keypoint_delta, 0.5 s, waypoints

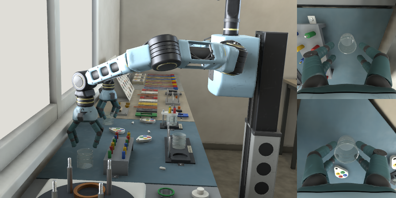R -189 463 1658, 0 100 0, 81 0 58, 42, tips 19 -29 131, 19 29 131, -19 29 131, -19 -28 131. L -208 418 1136, 0 100 0, -100 0 3, 57, tips 19 37 131, 19 -36 131, -19 -36 131, -19 37 131. Base. Camera 1313, 1 22 98, 100 -3 0

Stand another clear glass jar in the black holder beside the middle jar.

R507448495515499508486499490t500516495i500475492m500476493r500523493 L500500500495500500504500500t500501500i500500500m500500500r500500500 B500500500
